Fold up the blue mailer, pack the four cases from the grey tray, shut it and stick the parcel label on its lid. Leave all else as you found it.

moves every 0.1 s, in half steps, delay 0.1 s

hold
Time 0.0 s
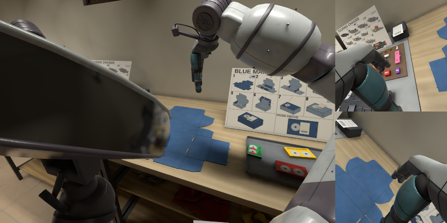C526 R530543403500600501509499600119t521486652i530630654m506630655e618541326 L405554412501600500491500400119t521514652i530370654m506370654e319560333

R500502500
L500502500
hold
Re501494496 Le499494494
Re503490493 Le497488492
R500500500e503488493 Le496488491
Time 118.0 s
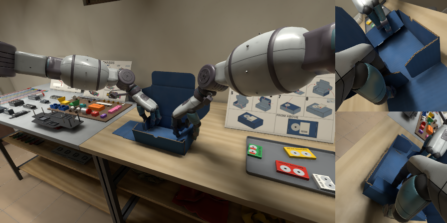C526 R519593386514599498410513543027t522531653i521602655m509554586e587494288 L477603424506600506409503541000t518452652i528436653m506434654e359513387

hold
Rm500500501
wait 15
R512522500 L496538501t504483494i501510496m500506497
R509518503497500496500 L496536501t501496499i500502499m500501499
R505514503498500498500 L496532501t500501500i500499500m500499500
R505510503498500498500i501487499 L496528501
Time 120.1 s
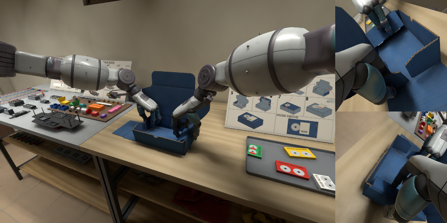C526 R518593386513599498410513543027t522530653i521601655m509554588e587495288 L477603424506600506409503541000t518453652i528436653m506433654e358513387

L498524500
L498520500t500501500i500499500m500499500
L498516500t501504500i500496500m500497500
R506510499 L498512500i500496500
L498508500500500502500t502507501i500491501m500493500
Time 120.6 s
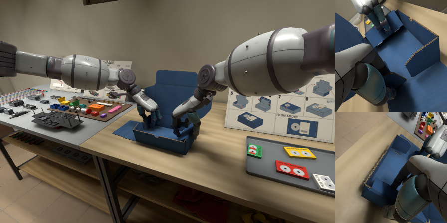C526 R518592387513599498410513543025t522530653i521597655m509554588e587494289 L477603424505600505409502542003t518455652i528433653m506430654e358512388

Rt500501500 L496502499502500502500t502506501i501492501m500496500
R503510495500500500500t500503500i501494500 L490486490513500496500t502507501i501489501m500494500e469476497
R501510496t500504499i500496500 L484470477527500491500t502503501i502495501m500497500
L478460469534500488500t501505500i501496500m500495500
L480462465532500488500t501502500i501499500
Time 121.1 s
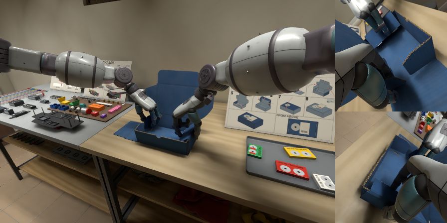C526 R519592387514599499410513543026t522527653i521594655m509554588e587494288 L475598424507598516409500542021t521463653i529421655m506423654e351507387

L480460469515500491500t500505500i500496500m500494500
L479458471495500497500t500503500i500498500m500497500
L479458475480502504500t500505500i500496500m500495500
L482460477472500505500t500503500i500498500m500498500e490484500
Re497496507 L487472484474490503500t500505500i500495500m500496500e492484499
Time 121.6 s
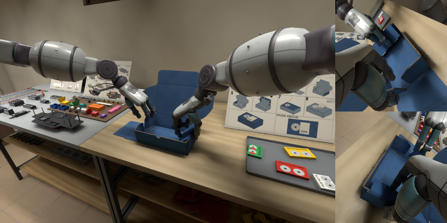C526 R519593387513599499410513543026t522527653i521593655m509554588e587494288 L470585416513596525409501542031t521468653i530417654m506417654e338500384

L493488493482476501500t500503500i500498500m500498500
L498498498488468500500t500505500i500495500m500495500
L498504498490464500500t500502500i500498500m500498500
L500502498491462497500t500505500i500495500m500495500
L500500500491462497500t501502500i500498500m500498500
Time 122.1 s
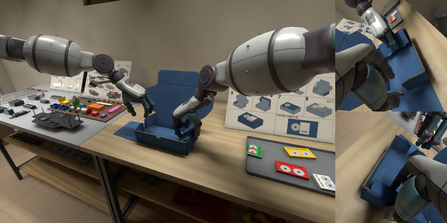C526 R519593387513599499410513543026t522527653i521593655m509554588e587494288 L468581413509599512402506521042t521474653i530411655m506411654e335496383

L500500500491464497500t501505500i500495500m500495500
L500502500493462497500t500502500i500498500m500498500
L500502498493462497500t500505500i500495500m500495500e491494497
L500500500494462499500t500502500i500498500m500498500
L500500502492462499500t500505500i500496500m500496500
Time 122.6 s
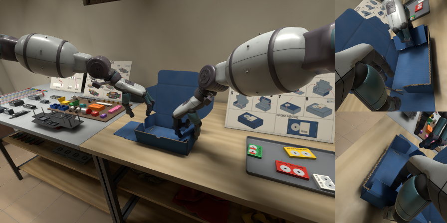C526 R519593387513599499410513543026t522527653i522593655m509554588e587494288 L468580413508599508402509483054t521480653i530405655m506405654e332493382

L500502502491462497500t500502500i500499500m500499500
L498502500493462497500t500505500i500496500m500496500
L498502500493462497500t500502500i500498500m500499500
L500500500493462497500t500505500i500495500m500496500
L502500502494462499500t500502500i500499500m500499500
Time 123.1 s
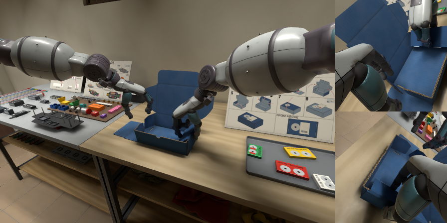C526 R519593387513599499410513543026t522527653i522593655m509554588e587494288 L467580413507600503412508453062t521484653i530401655m506401654e330499380

L502502500494462499500t500504500i500496500m500495500
R500506500 L500502500493462497500t500501500i500499500m500498500
L500502500493462497500t500504500i500495500m500495500e510514500
L500500500494464499500t500502500i500499500m500499500
Rt501504500 L500500502492464499500t500505500i500496500m500496500
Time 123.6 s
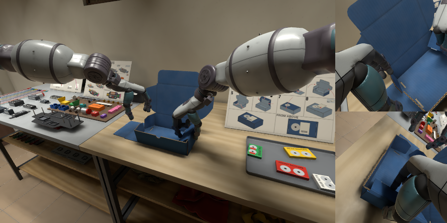C526 R519593387513599499410513543026t522527653i522593655m509554588e586493288 L468579413509600499437505423072t521489653i530396655m506396654e332505380

L500504500492462499500t500502500i500499500m500499500
L500502500494462499500t500504500i500496500m500496500
L500500500494466499500t501504500i500495500m500495500
L502500500496480499500
L502502500500492500500t500501500
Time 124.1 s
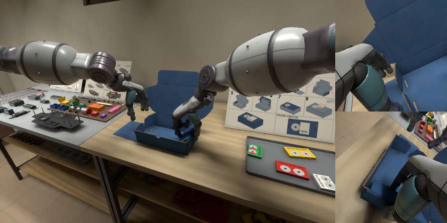C526 R519593387513599498410513543026t522527653i522593655m509554588e586494289 L467579413512599496463500407081t521493653i530392655m506392654e336509381

L500502500
hold
hold
hold
L498500500
L496500499
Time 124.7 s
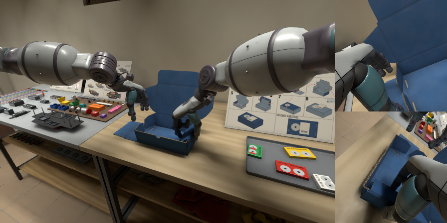C526 R519593387513599498410513543026t522527653i522593655m509554588e586494289 L467579413512599496467500406084t521495653i530390655m506389654e337509381

hold
hold
hold
L512514498498496500500t500501500i500499500m500499500e518504507
L519528495500492500500e530514509
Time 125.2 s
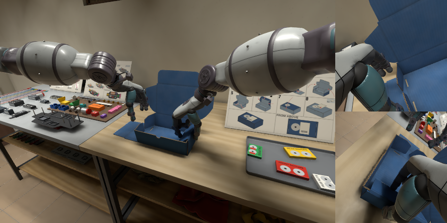C526 R519593387513599498410513543026t522527653i522592655m509554588e586494289 L467579412512599496467500406084t521495653i530390655m506389654e336509381

L517530495500492502500
L510522498
R500502500500500502500 L502518502
R500502500501500504500 L498518500t500498500i500501500m500502500
R500502500501500504500 L500512500t500496500m500501500
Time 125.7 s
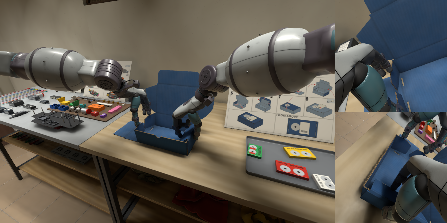C526 R519593387512599499410511543026t522527653i522592655m509554588e587494288 L470586412511599497471500404085t521495653i530389655m506389654e341513382

R500500502501500504500t501507499i500495500 L502508500500502500500t500490500i500505500m500503500
R500500502499500506500t501509498i500494499 L504510499498502500500t501481500i500511500m500506500
R500500502499500506500t502510498i501493499 L502510500498502500500t502470498i500519499m500510499
R500498502501502506500t502511498i501493499m500500499 L502514502t502468497i499519499m500510499
R501496504t501511498i500493499 L503516504500502500500t502470495i499517498m500511498
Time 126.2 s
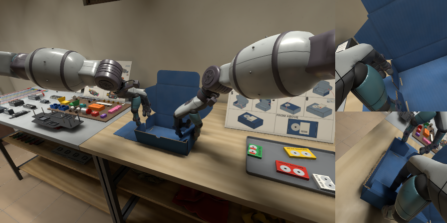C526 R519593387507600499410507543020t523530652i522589654m509554588e587496287 L471586411511599496470499405056t522477653i530404654m506398654e341513382

R501496504501500504500t500509498i500493499 L504512501500504500500t499516502i500492501m500499501
R501496504501500506500t500510498i501492499m500500499 L504508499t499523503i501493501m500501501
R500500500501500506500t500510498i501491498 L502512498498502500500t498531503i501491501m500498501
R502500500501500506500t501507499i501493499 L501518496498502500500t499524501
R502496502501502504500t501502500i500498500 Lt499520500i500498500
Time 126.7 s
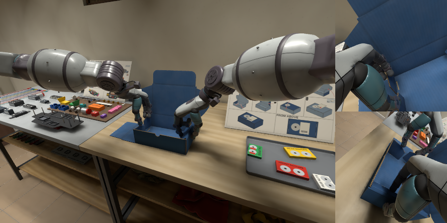C526 R519592387502600500410502543014t522535652i523585654m509554586e588499284 L472587412511599494467498405059t522482653i530402655m506402654e342513382

R503496504501502504500t501499500i500501500m500500501 Lt499516500
R501498504501500506500
R500498502501500506500t500501500i500499500 Lt499506500i500501500
R500498502501500504500t500501500i500499500 Lt499495500i500504500m500501500
R500496502501500504500t500499500i500501500 Lt499488499i500507499m500503499
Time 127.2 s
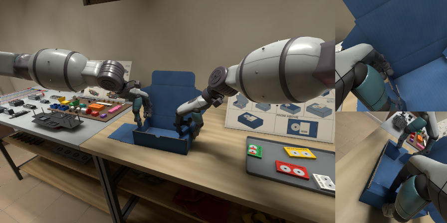C526 R519591388497600501410497544017t523533652i523586654m509554587e588500282 L472587412511599493467497406063t522486653i530403655m506402654e343513382

Rt500495500i499505500 Lt500484499i500508499m500504500
Rt500494499i499507500 Lt500488500i500504500m500502500
Ri499506500 Lt500493500i500499500
Rt500499500i499504500 Lt500502500i500496500m500498500
Lt500506500i500495500
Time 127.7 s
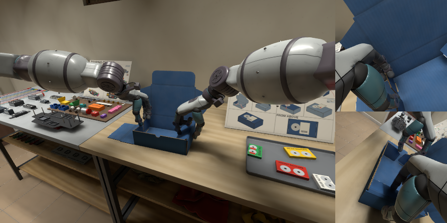C526 R519591388496600501410496544026t523527652i522594654m509554587e589501282 L472589411511599493467497406044t522471652i530408654m506405654e342514382

Lt500507501
R500500498 Lt500507501i500497500m500498500
R499500496i500499500 Lt499507501
R499500496i500498500 L500506498t499506501
R499500496i500497500
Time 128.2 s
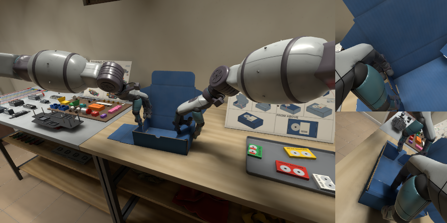C526 R519590387496600501410496544026t523528652i521595654m509554587e589501282 L472588411511599494467498406052t522475653i530403654m506403654e342514382

R500500498 Li500499501
Lt500506501
Ri500497499
L500500498
R498502502500494502500 L500486498
R496500503500490502500t500501500i500497500 L497478496t499506500
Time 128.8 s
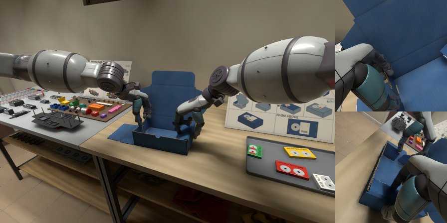C526 R518590387496600501410496543025t523528652i522592654m509554587e589501282 L472588411511599494467498406055t522477653i530402655m506402654e342513382

R496500503500490502500 L497478496t500504500i500499500m500499501
R496500503500492502500 L495486495502498500500t500503500i500498500m500498501e496488503
R494502503500492500500 L493494493t500505500i500495500m500495500e496492501
R494502503500492500500 L493498493500496500500t500503500i500498500m500498500
L493498493500496500500t500505500i500496500m500496500
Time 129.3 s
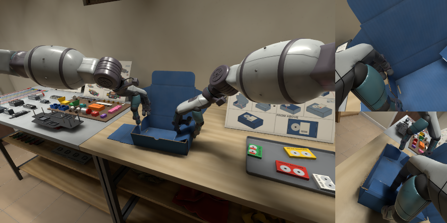C526 R517590388495600502407494535024t523528652i522590654m509554587e588503284 L470584410511599495468499405066t521485653i530399655m506399655e341511382

L490502492500496500500t500502500i500498500m500498500
Ri500500501 L490502492502496500500t500505500i500495500m500495500
L492500491502496500500t500502500i500498500m500498500
Rt500502499 L492500491500496500500t500505500i500495500m500495500
Ri500501499 L492500491500496500500t500503500i500498500m500498500
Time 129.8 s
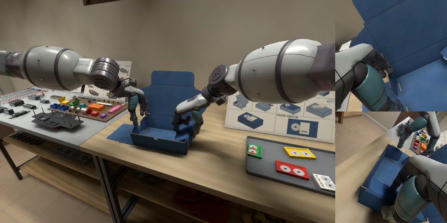C526 R517590388494600502406494534024t523528652i522591655m509554587e587503284 L468583408512599497472500404075t521490653i530394655m506394655e339512381

L492502491502496500500t500505500i500495500m500495500
L493502493t500507500i500494500m500494500
L495502497500498500500m500494500
hold
hold
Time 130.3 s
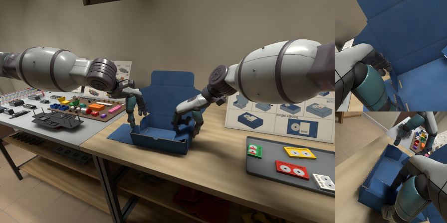C526 R517590388494600502406494534024t523529652i522592654m509554587e587503284 L467583406512599498475501403090t521497654i530387655m506387655e338512381

Rt500501500 L500500502
hold
Ri500500501
L500500500
Ri500499501
Ri500499500
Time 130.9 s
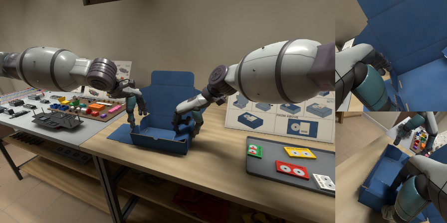C526 R517590388494600502406494534024t523529652i522592655m509554587e587503284 L467583407512599498475501403092t521498654i530386655m506386655e338512381

hold
Rt500501501
Lt500501500i500498500m500499500
L496508503500498500500
Rt500501500 L492516503t501500500i499500500m501500500
L492518503500498500500t501497500m500502500
Rt500501499 L496514503t500500499i500499500m500501500
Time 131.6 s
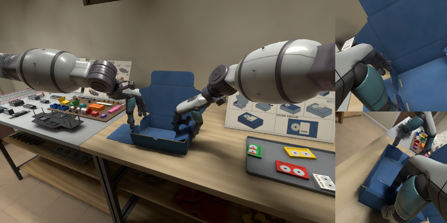C526 R517590388494600501406494534024t523529653i522592654m509554587e587503284 L466585407512599498476501403092t522498654i530385655m506385655e337514380

L500510500t500498500i500502500m500502500
Ri500500499 L500508500498498500500t500491501i500505500m500503500
R500502500 Lt501479501i500512501m500507500
Lt501469499i500519500m500510499
Lt501472498i500518500m500510499
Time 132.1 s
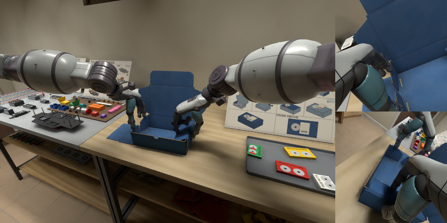C526 R517590388494600502406494534024t523529652i522592654m509554587e587503284 L466586407512599497477500403068t522482654i530395656m506393654e338514380

Ri500499500 L500508498t501486498i500512499m500505499
Lt500504500i500501499m500499500
Lt499513501i500495500m500496501
Ri500499501 Lt499516501i500492500m500495500
Lt499516501i500493500m500496500
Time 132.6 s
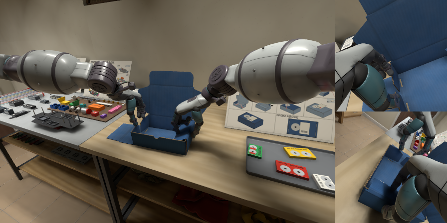C526 R517590388494600502406494534024t523529652i522592654m509554587e587503284 L466585408512599497477500403057t522474652i530399655m506395654e338514380

Lt499514501i500494500
Lt500512501m500498501
Li500496500
Lt500507500m500499500
hold
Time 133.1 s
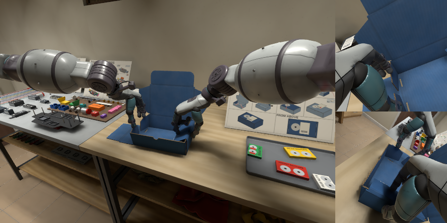C526 R517590388494600501406494534024t523529652i522591655m509554587e587503284 L466585407512599497477500403074t521487654i530393655m506391655e338514380

Lt500505500i500498500m500499500
Ri500500499
hold
hold
hold
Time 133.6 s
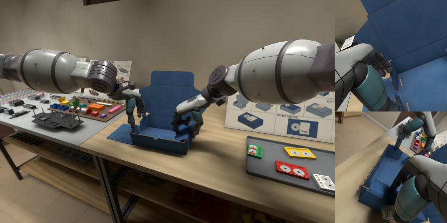C526 R517590388494600502406494534024t523529652i522592654m509554587e587503284 L466585407512599497477500403079t521491653i530391655m506390655e338514380

L500504498t501503500i500499500
Rt501501500 L500498498e502492502
L500496500i500499500m500499500
Lt500502500i500499500
L500500498500502500500t500505500i500495500m500495500
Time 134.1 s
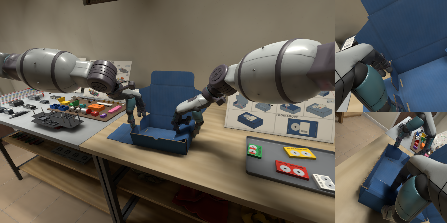C526 R517590388494600502406494534024t523529652i522592654m509554587e587503284 L466585407512599497477500403082t521493653i530390655m506390655e338513380

Rt500501500i500499501 Lt500502500i500498500m500499500
L500500500502502500500t500504500i500496500m500496500
Li500498500m500498500
L502502500500502500500t500506500i500495500m500495500
L502502500500502500500t500505500i500496500m500495500
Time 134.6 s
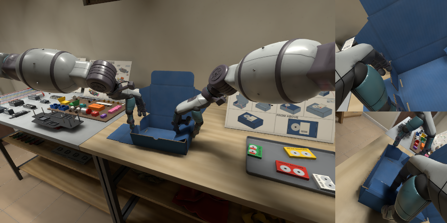C526 R517590388494600502406494534024t523529652i522591655m509554587e587503284 L466585407512599498475501403094t521500653i530384655m506385655e337513380

L500508500
L500514500
L500518500
L500518498t500499500i500501500m500501500
Ri500500499 L500520498
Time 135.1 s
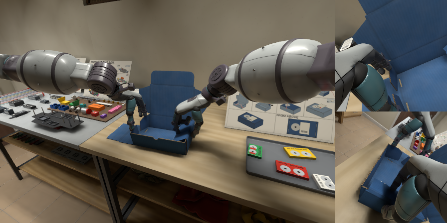C526 R517590388494600502406494534024t523529652i522591655m509554587e587503284 L466586407512599498475501403102t521504653i530382655m506381655e337513380

Lt501494501i500504501m500502500
Rt500501500 L498520498500498502500t501490502i500507501m500503500
Lt501489502
L500522500
L500522500500500500500t501490501m500501500
